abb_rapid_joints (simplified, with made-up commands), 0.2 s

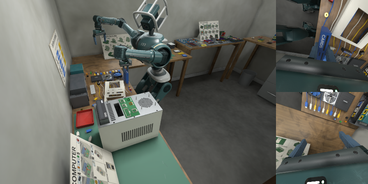R joints 144 68 -126 100 -69 102 -92, 402 -387 320, 0 -1 -100, 86 50 0, 110. L joints 102 0 -105 119 94 -71 26, 244 -56 117, 0 0 -100, 100 -2 0, 25. Torso joints 343. Base. Camera 572 1063 759, -30 -74 -60, -93 37 2
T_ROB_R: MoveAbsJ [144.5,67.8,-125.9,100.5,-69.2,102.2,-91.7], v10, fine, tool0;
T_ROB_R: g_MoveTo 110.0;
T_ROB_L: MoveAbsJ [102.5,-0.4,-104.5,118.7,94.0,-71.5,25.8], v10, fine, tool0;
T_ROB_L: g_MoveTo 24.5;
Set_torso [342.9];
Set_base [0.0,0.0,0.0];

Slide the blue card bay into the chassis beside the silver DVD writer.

T_ROB_R: MoveAbsJ [144.6,67.6,-125.8,100.3,-69.1,102.4,-91.7], v10, fine, tool0;
T_ROB_L: MoveAbsJ [107.4,4.0,-99.7,120.9,100.7,-74.3,22.8], v300, fine, tool0;
T_ROB_L: g_MoveTo 14.1;
Set_torso [341.1];
Set_base [0.0,0.1,0.0];
